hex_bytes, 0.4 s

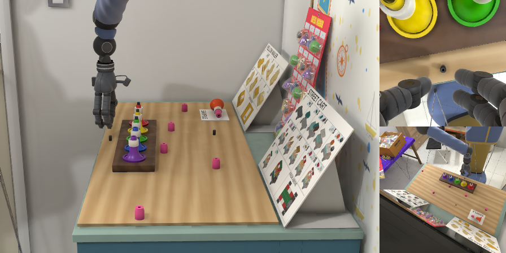R -279 612 1924, 0 100 0, -21 0 -98, 28, tips 0 -26 177, 15 24 178, -15 24 178. Base. Camera 695, 0 31 95, 100 -1 0

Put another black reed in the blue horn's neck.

7F77FF8AC7F97EF757D0F800800800800800800800800800800800800
